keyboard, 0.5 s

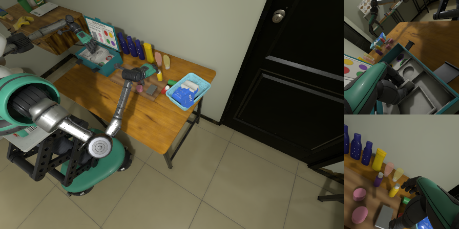R -189 665 662, -4 96 28, 50 -22 84, 85, tips 15 -4 124, 21 97 125, 4 97 125, -12 97 122, -27 94 107. L -659 731 1014, 8 99 -6, -73 10 68, 2, tips 15 -38 123, 19 -55 125, 4 -54 125, -12 -52 121, -28 -52 109. Base. Camera 1528, -6 86 51, 100 7 0

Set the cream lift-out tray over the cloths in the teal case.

R> x1 L> f1 x2 index 0 1 -1
